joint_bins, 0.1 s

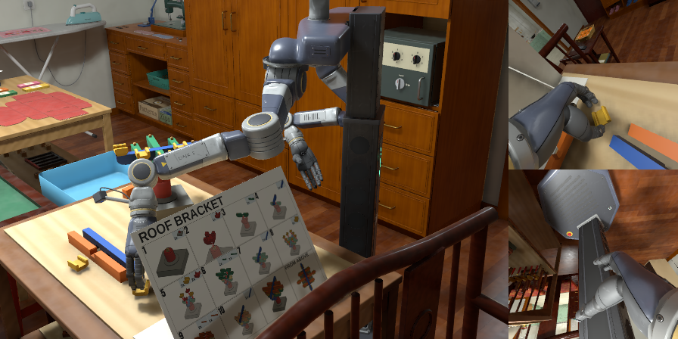R joints -3 -34 9 112 39 -115 77, 85 -81 763, -42 90 -13, -31 -27 -91, 96, tips 15 -12 123, 21 106 124, 4 106 125, -13 107 122, -28 104 102. L joints 90 79 -98 54 46 -71 87, 284 772 853, -1 2 -100, 35 -94 -2, 45, tips 15 -16 125, 24 -77 126, 7 -76 125, -10 -40 66, -21 -39 59. Torso joints 560. Base. Camera -324 1762 1606, 28 -87 -40, -95 -30 -3

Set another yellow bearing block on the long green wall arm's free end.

128 128 128 128 128 128 128 255 128 128 128 128 128 128 128 128 128 128 128 128 128 128 128 127 126 128 126 126 130 129 121 128 128 128 128 128 128 128 128 128 128 128 128 128 128 128 128 128 128 128
